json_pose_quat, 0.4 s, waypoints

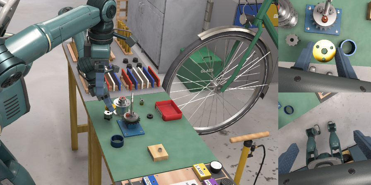R 402 -109 416, 0 0 -100, 0 -100 0, 110. L 432 193 131, 42 6 -91, 15 -99 0, 43. Base. Camera 430 -971 904, 8 85 -52, 100 -6 7
{"right": {"position": [0.402, -0.109, 0.416], "rotation": [0.001, -1.000, 0.001, 0.000], "gripper": 0.110}, "left": {"position": [0.432, 0.193, 0.131], "rotation": [0.015, -0.974, -0.075, -0.215], "gripper": 0.043}, "base": [0.000, 0.000, 0.000]}

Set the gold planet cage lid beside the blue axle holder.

{"left": {"position": [0.431, 0.192, 0.041], "rotation": [0.014, -0.974, -0.075, -0.215], "gripper": 0.033}}
